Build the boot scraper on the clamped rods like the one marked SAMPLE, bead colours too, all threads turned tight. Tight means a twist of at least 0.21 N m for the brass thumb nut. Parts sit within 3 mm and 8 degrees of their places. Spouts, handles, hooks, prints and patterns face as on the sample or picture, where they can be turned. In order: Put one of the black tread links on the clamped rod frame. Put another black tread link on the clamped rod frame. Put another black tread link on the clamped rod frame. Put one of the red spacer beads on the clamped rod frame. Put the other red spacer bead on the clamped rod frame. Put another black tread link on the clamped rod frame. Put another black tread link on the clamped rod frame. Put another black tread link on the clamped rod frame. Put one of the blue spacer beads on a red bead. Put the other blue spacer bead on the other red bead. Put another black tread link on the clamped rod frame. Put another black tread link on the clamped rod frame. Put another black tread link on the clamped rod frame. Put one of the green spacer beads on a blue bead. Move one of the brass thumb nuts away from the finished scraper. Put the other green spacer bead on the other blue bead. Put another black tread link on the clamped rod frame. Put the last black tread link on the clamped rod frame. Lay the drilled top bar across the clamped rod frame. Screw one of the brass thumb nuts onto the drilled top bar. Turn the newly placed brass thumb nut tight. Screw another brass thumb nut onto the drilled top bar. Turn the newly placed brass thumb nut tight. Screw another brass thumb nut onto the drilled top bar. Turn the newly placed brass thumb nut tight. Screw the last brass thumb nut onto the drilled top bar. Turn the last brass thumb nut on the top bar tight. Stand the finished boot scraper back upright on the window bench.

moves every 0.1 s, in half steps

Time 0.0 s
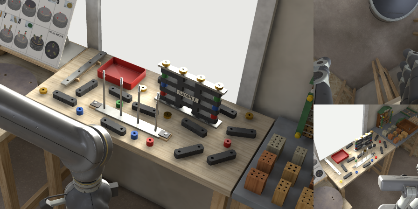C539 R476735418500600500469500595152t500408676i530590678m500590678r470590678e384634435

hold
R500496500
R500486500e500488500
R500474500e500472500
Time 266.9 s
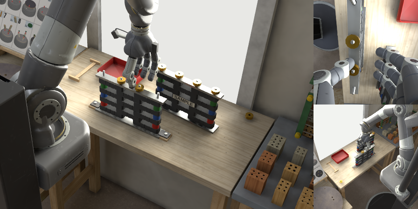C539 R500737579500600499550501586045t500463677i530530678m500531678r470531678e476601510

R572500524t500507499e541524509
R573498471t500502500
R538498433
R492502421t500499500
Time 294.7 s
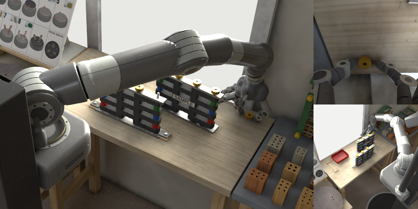C539 R601777583511598514419500559043t500466676i530625657m500532678r470624657e529669511

hold
Rt500508500m500492500
Rt500501500i500499501m500498500
Rt500504499i500495504m500493498r500496504
Rt500505499i500493506m500492498r500493506
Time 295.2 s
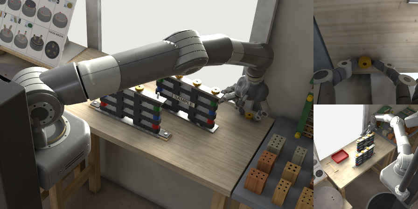C539 R601777583511598514419500559035t500469675i530624658m500528678r470624658e529669511

Ri500493506r500493506
R498504501i500492506r500492506
Rt500504500i500492506m500497500r500492506
R498504501i500492506m500497500r500492506
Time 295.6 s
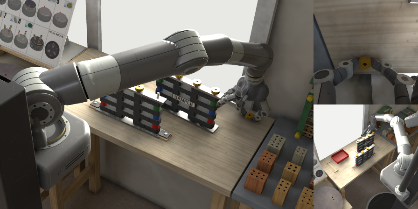C539 R602777583511598514419501559026t500472675i530614665m500522676r470614665e529669511

R497484502i500492505r500492505
R497446502t500504499i500492505m500496499
R500406500t500504499m500495499r500496502
R499384498i500494503r500495503e490438483
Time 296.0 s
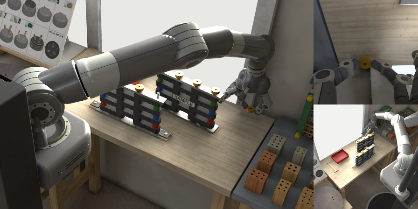C539 R601766583511598514419501559024t500474675i530605671m500521677r470606671e528661509

R499378498r500495503
R495378496t500504499i500496502m500494498
R474386492500502503500
R444400484500506503500r500498500
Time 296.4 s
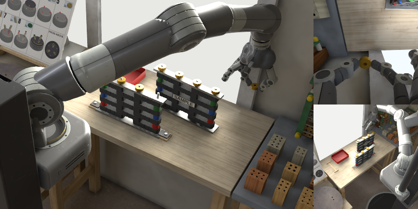C539 R599740582511598514419500559024t500474675i530600674m500521677r470602673e523645505

R419424477500508500500
R402450470500510500500
R390470469498512501500
R386478467498514501500e442420461
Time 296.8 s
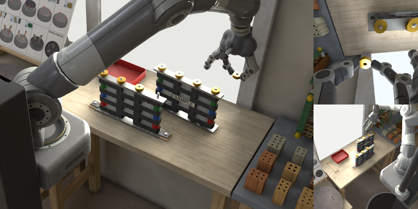C539 R578728576513598513424501565024t500474675i530600674m500521677r470600673e512623495

R382480467500514503500
R384480466500514503500
R384480466500514503500
R382480467500514503500
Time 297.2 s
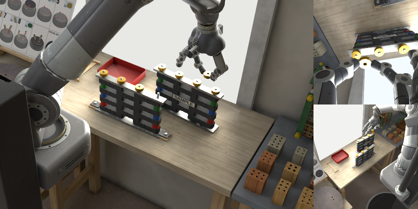C539 R552723568514598512432501573024t500474675i530600674m500521677r470600673e495606488

R384480466498514501500
R385482468498514501500
R389494470500512503500
R398518473500510503500
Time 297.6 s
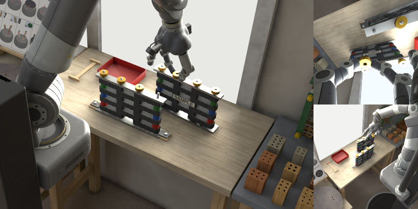C539 R527720561515598511440501580024t500474675i530600674m500521677r470600673e473594486

R425538478500506503500
R460550490500504503500
R485542496
R496522501
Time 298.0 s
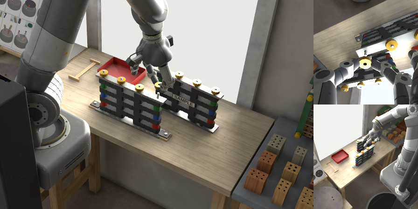C539 R516729558515598510443500582024t500474675i530600674m500521677r470600673e471594488

hold
Rt500503500m500495499
Rt500502500i500504498m500497499r500503499
Ri500506496r500506497
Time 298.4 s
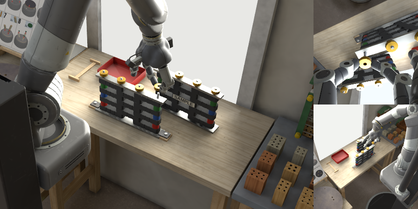C539 R516730558515598510443500582024t500474676i530601674m500521677r470601673e472594488

R500500500i500507496r500507496
R500506500i500506496r500506497
R502514499
R502514499
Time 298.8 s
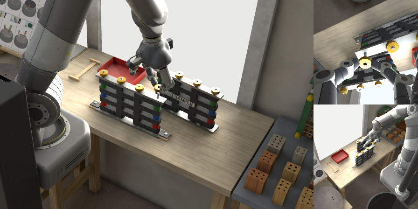C539 R516731558514598510443500582025t500474676i530608669m500521677r470609669e473594488

R499512498i500502499r500501499
R499512498
R500512500
hold
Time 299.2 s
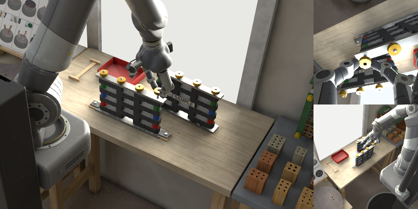C539 R516734558514598510443500582025t500474676i530610668m500521677r470609668e475595489

R500502500
hold
hold
R500504500500536500500
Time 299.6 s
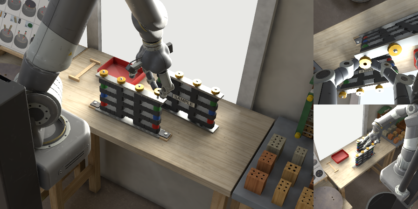C539 R516735558514598510443500582025t500474676i530610668m500521677r470610668e475595489

R500508500500570500500
R500508503500582500500m500496499r500501500e499506533
R501510504500586500500
R502508503502590499500t500503499i500499501m500495499r500499501
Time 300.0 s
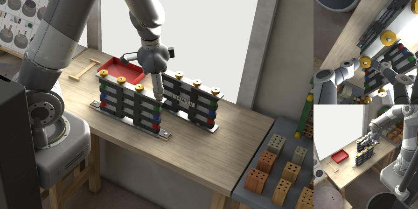C539 R516736558517599500499500600024t500474676i530610668m500522677r470611668e475596497

R501504502502594499500i500498502m500494498r500497502
R501502502500578500500t500504499i500496503m500493498r500496502
R501502502500538500500i500495503r500495503
R500502500r500495503
